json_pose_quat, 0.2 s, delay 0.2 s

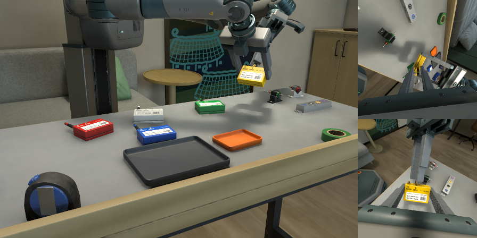R 761 -254 909, 6 65 -76, 99 -11 -1, 79. L 757 -219 936, -10 -75 -65, 52 -60 61, 22. Camera 992 -1201 1095, -43 84 -34, 89 46 0
{"right": {"position": [0.761, -0.254, 0.909], "rotation": [0.237, -0.699, -0.625, -0.255], "gripper": 0.079}, "left": {"position": [0.757, -0.219, 0.936], "rotation": [0.387, 0.880, 0.225, -0.156], "gripper": 0.022}}

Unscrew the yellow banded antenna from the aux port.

{"right": {"gripper": 0.065}, "left": {"rotation": [0.415, 0.896, -0.156, 0.017]}}
